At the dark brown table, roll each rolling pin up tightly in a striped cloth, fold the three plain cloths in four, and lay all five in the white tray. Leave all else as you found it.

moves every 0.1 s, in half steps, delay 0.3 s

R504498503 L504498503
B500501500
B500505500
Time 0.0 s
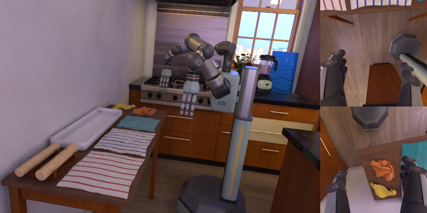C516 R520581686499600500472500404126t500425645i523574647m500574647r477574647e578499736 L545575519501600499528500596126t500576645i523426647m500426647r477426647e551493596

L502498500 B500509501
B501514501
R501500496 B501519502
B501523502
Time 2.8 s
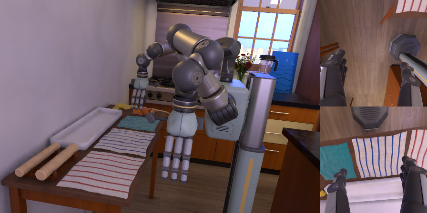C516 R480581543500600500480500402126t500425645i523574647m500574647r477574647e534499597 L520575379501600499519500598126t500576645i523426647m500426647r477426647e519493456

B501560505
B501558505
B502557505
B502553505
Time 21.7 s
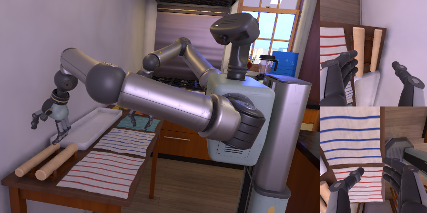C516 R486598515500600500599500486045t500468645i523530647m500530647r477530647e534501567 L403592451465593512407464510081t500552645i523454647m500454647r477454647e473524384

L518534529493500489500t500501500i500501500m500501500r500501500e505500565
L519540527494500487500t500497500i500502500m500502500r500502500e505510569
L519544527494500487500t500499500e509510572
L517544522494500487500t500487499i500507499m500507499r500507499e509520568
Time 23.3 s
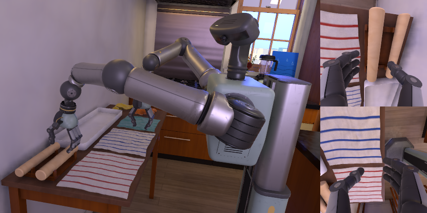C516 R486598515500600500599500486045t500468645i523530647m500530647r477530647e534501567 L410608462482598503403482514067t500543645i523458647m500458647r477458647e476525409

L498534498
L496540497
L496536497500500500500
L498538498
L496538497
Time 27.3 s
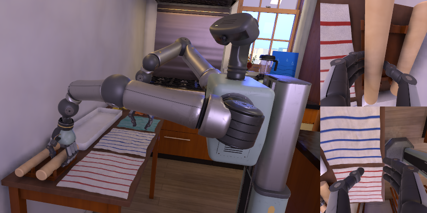C516 R486598515500600500599500486045t500468645i523530647m500530647r477530647e534501567 L408626463483598502403482514037t500529644i523474646m500474646r477474646e475536412

L531446498
L547460498
L560474502
L564486503500500498500e501472474
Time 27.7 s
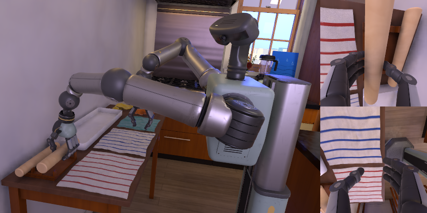C516 R486598515500600500599500486045t500468645i523530647m500530647r477530647e534501567 L410615463482598502403482514037t500529645i523474646m500474646r477474646e475528408

L564496503e502476482
L564504503499500494500e502488486
L564508503499500492500e499498490
L564510503499500492500e501494492
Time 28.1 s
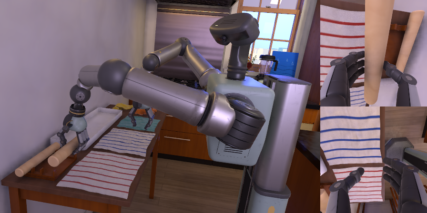C516 R486598515500600500599500486045t500468645i523530647m500530647r477530647e534501567 L422611463483599502402483514037t500529645i523474646m500474646r477474646e475522401

L564512501499500492500e504486497
L563512500499500492500e503492496
L561512500501500494500e497506494
L559518498499500494500e497508494
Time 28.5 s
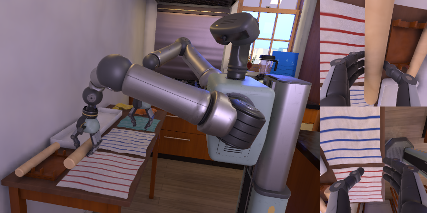C516 R486598515500600500599500486045t500468645i523530647m500530647r477530647e534501567 L436614464488599501402488514037t500529645i523474646m500474646r477474646e475520399

L557522498499502494500
L555526497499502492500
L553528497501500494500
L533518496501500496500
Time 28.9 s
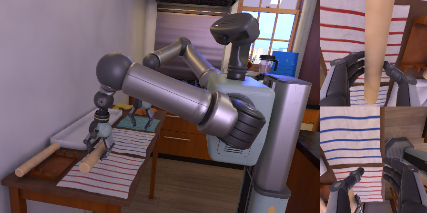C516 R486598515500600500599500486045t500468645i523530647m500530647r477530647e534501567 L449618464493600501401493514037t500529645i523474646m500474646r477474646e475521397

L510502497500500498500
L502496498
hold
hold
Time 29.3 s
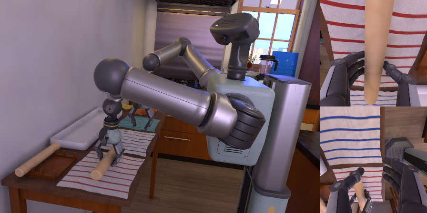C516 R486598515500600500599500486045t500468645i523530647m500530647r477530647e534501567 L458623464496600501401496515037t500529645i523474646m500474646r477474646e474523396

hold
hold
L500498498
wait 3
L502504498
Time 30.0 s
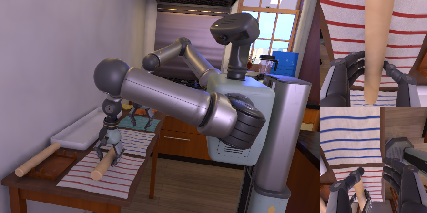C516 R486598515500600500599500486045t500468645i523530647m500530647r477530647e534501567 L457623464497600501401497514037t500529645i523474646m500474646r477474646e474524396

L500514498500500498500
L500518498
L501516496498500498500
L499514496498500498500
L500514498501500496500
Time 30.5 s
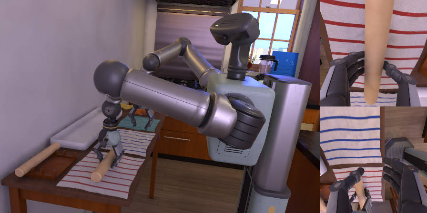C516 R486598515500600500599500486045t500468645i523530647m500530647r477530647e534501567 L457626464498600500401498515037t500529645i523474646m500474646r477474646e474526397

L502508498
hold
hold
hold
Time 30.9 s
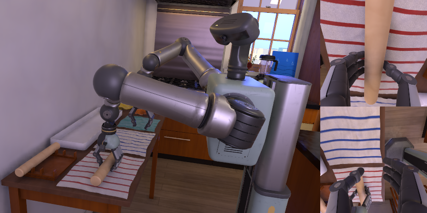C516 R486598515500600500599500486045t500468645i523530647m500530647r477530647e534501567 L457629464500600500401500515037t500529645i523474646m500474646r477474646e473528398

L500500498
L500502498
hold
L502498498
hold
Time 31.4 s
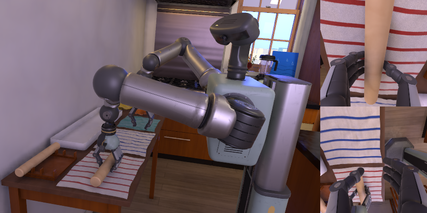C516 R486598515500600500599500486045t500468645i523530647m500530647r477530647e534501567 L457630464500600500401500515037t500529645i523474646m500474646r477474646e473528398

hold
L503500496
L503502496
hold
L502500498
hold
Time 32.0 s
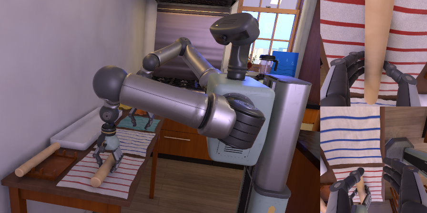C516 R486598515500600500599500486045t500468645i523530647m500530647r477530647e534501567 L457631464500600500401500515037t500529645i523474646m500474646r477474646e473529398

hold
Lt500485496i500509498m500509498r500509498
L502498498t500495499i500503500m500503500r500503500
Lt500501500i500499500m500499500r500499500
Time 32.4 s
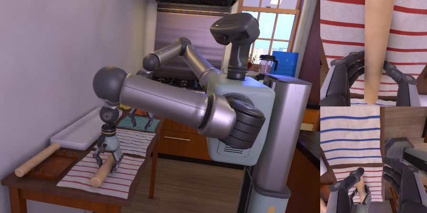C516 R486598515500600500599500486045t500468645i523530647m500530647r477530647e534501567 L457631464500600500401500515040t500530645i523473647m500473647r477473647e473529398

hold
Li500499500m500499500r500499500
Lt500501500i500499500m500499500r500499500
Lt500503500i500497500m500497500r500497500
Lt500507500i500493500m500493500r500493500
Lt500510500i500490500m500490500r500490500
Lt500508500
Lt500505500
hold
L501492496
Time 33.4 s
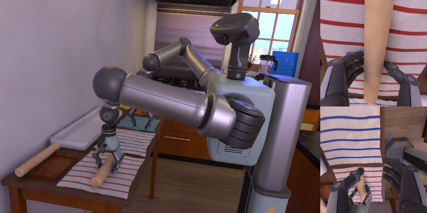C516 R486598515500600500599500486045t500468645i523530647m500530647r477530647e534501567 L457631464500600500401500515055t500537645i523465647m500465647r477465647e473529398

L501470496i500499500m500499500r500499500
L503448496
L503444496
L505452493
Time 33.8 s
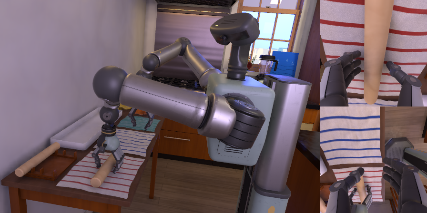C516 R486598515500600500599500486045t500468645i523530647m500530647r477530647e534501567 L457629464500600500401500515061t500540645i523462647m500462647r477462646e473527397

L517462480e506472483
L526472469e508468473
L519486476e506480483
hold
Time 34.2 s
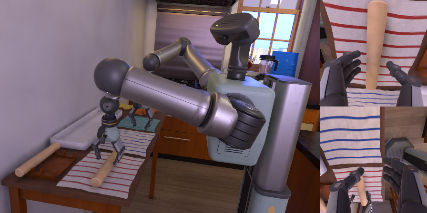C516 R486598515500600500599500486045t500468645i523530647m500530647r477530647e534501567 L458619463500600500401500515061t500540645i523461647m500461647r477461646e475521394

L502498498
hold
R501500494t500502500i500498500m500498500r500498500 L504498497t500498500i500502500m500502500r500502500
R499508474t500503499i500499500m500499500r500499500 L517500480t500495500i500505500m500505500r500505500
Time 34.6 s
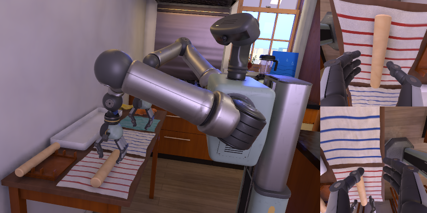C516 R486598515500600500599500486045t500468645i523530647m500530647r477530647e534502567 L461616459500600500401500514061t500540645i523461647m500461647r477461646e476518391

R498516451t500512497i500494499m500494499r500494499 L527502461t500491500i500509500m500509500r500509500
R498522443t500502500i500498500m500498500r500498500 L530504454t500489500i500510500m500510500r500510500
R498524443t500507498i500496499m500496499r500496499 L532504458t500494500i500503500m500503500r500503500
R497528449t500497501i500500501m500500501r500500501 L529506464t500499500i500501500
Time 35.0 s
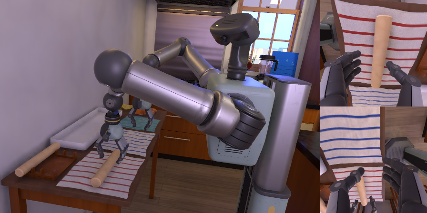C516 R486599512500600500599500486042t500470645i523529647m500529647r477529647e530502564 L463616457500600500401500514057t500538645i523464647m500464647r477464647e475518387

R498530453 L527508467t500499500i500502500m500502500r500502500
R500532456e459508462 L524512471t500496500
R500534458 L520512474t500487497i500506499m500507499r500507499
R499538460 L517514476t500498500i500502500m500502500r500502500
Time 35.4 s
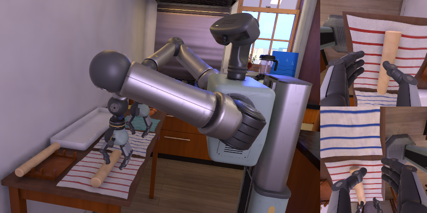C516 R485605500500600500599500486035t500474644i523526646m500526646r477526646e520503556 L469618448500600500401500514045t500532645i523470647m500469647r477469647e476518379

R499540462 L517520480t500495499i500504500m500504500r500503500
R499542466 L517524482t500504501i500499500m500499500r500499500
R498544467 L514526484i500499500m500499500
R500548470 L512530487r500499500
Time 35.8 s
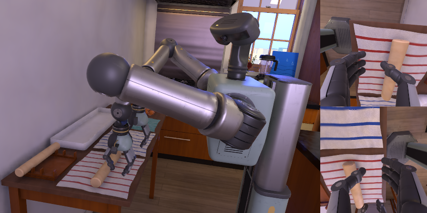C516 R484614491500600500599500486038t500472645i523527647m500527647r477527647e511507549 L473621443500600500401500515034t500525644i523474646m500474646r477474646e476520375

R502548472 L510530489
R500530484 L507518495
L502504498
hold
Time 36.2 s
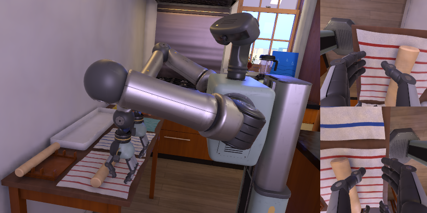C516 R483624484500600500599499486038t500472645i523527647m500527647r477527647e504513542 L475627440500600500401500514037t500528645i523473646m500473646r477473646e475525373

hold
hold
hold
R502498498
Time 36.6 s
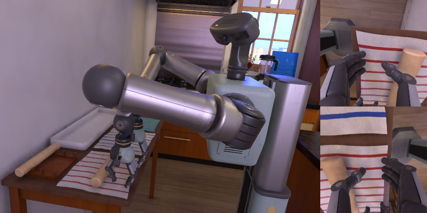C516 R483627482500600499599500486038t500472645i523527647m500527647r477527647e503514542 L476629439500600500401500515037t500528645i523473646m500473646r477473646e475525373

L502500500
R504496499502500500500
L502498500
R502498500 L502498500
hold
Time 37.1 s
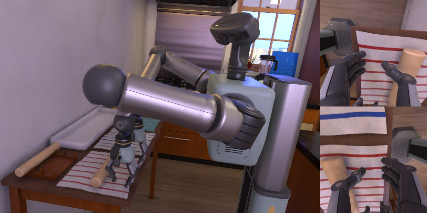C516 R483626482500600500599500486038t500472645i523527647m500527647r477527647e503514541 L476629439500600500401500515037t500528645i523473646m500473646r477473646e475525373

R500502500 L502502500
R498508500498500498500 L502508500
R498514500499500496500 L502512500500500498500
R498516502499500496500e493510491 L502512498
R498514500501500496500 L502512498498500498500
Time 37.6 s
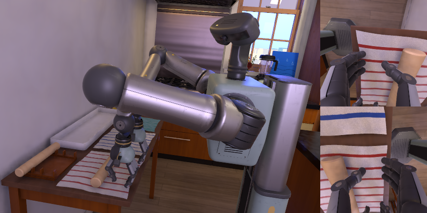C516 R483627482500600500599500486038t500472645i523527647m500527647r477527647e502515541 L476630439500600500401500515037t500528645i523473646m500473646r477473646e474526373

R498512500501500496500 L504512499499500496500
R500510500 L504508501
R500504500498500498500
R502504500
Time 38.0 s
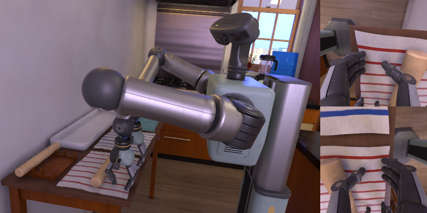C516 R482630482504600500599496486038t500472645i523527647m500527647r477527647e501517540 L476632439502600499401502515037t500528645i523473646m500473646r477473646e474528374

hold
Rt500498501
R502504500t500502501i500495500m500495500r500495500 Lt500498500i500503500m500503500r500503500
R500504500t500503501i500494500m500494500r500494500 L502506500t500496500i500504500m500504500r500504500
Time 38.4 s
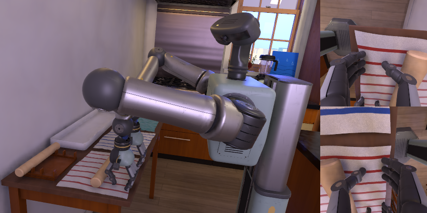C516 R482631482505600499599495486037t500473644i523527647m500527647r477527647e501517540 L476632439502600499401503514037t500528644i523473646m500473646r477473646e474528374

Rt500504501i500494500m500494500r500494500 L500504500m500504500r500504500
R500504500t500504500i500494499m500494499r500494499 L500504500i500504500m500504500r500504500
R500504500500500500500t500504500i500494499m500494499r500494499 L500504500t500496500i500504500m500504500r500504500e499498504
R500504500t500504501i500494500m500494500r500494500 L500502500i500504500m500504500r500504500
R500502502500500500500t500504500i500495500m500495500r500495500 L500502500500500500500t500497500i500504500m500504500r500504500
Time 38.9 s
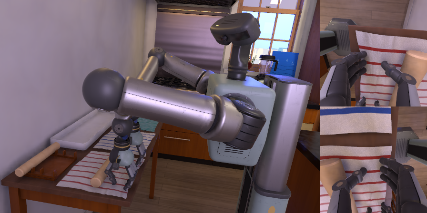C516 R481631482505600499599495486028t500475645i523521647m500521647r477521647e501517540 L475632439503600499401503514032t500526644i523476646m500476646r477477646e474528374

R500502502t500504500i500495500m500495500r500495500 L498504500t500496500i500504500m500504500r500504500
R500504500502500500500t500505500i500495500m500495500r500495500 L498502502i500504500m500504500r500504500
R500502500i500495500m500495500r500495500 L498502502500500500500t500497501i500504501m500504501r500504501
R500502502500500500500t500504500i500495500m500495500r500495500 L498502500t500497501i500504501m500504501r500504501
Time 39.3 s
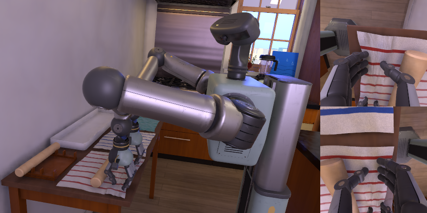C516 R480631483504600499599496486018t500480645i523515647m500515647r477515647e501517540 L474632439502600499401502514025t500524644i523481646m500481646r477481646e474527374

R498502502t500504500i500495500m500495500r500495500 L496502499t500497500i500504500m500504500r500505500
R498502502500500502500t500504500i500495500m500495500r500495500 L496504501t500495500i500505500m500505500r500506500
R498502500t500504501i500495500m500495500r500495500 L496504501502500502500t500495500i500505500m500505500r500506500
Rt500504501i500495500m500495500r500495500 Li500505500m500505500r500505500
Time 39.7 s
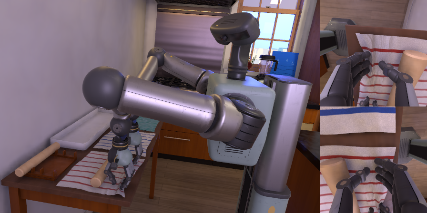C516 R479631483503600499599497485008t500484644i523509647m500509647r477509647e501517540 L474632440503600499401503514018t500520645i523485647m500485647r477485647e474527374

R502502500t500504501i500494500m500494500r500494500 Lt500496500i500504500m500505500r500505500
Rt500505500 Lt500495500i500504500m500505500r500505500
Rt500506500 Li500504500m500505500r500505500
Rt500511495i500495497m500493496r500495497 Lt500495500i500504500m500505500r500505500
